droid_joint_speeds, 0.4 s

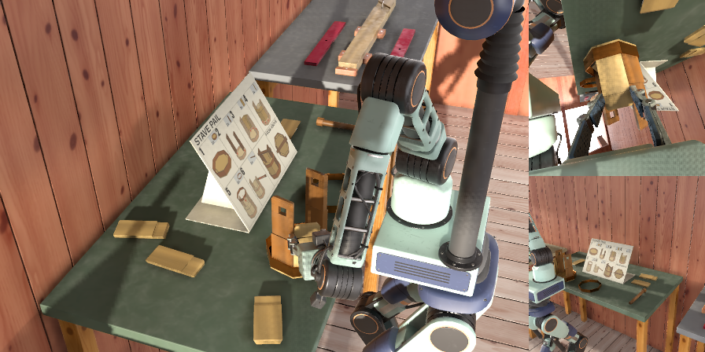R joints -78 35 1 119 -37 86 163, 235 191 953, 46 -78 -42, 86 51 -1, 57. Torso joints 321. Base. Camera -91 1204 1856, 32 -76 -57, -93 -37 -3

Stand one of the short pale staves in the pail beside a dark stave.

[0.04, -0.03, 0.00, 0.06, -0.01, -0.12, 0.00, 0.65, 0.000, 0.000, 0.000, 0.000]
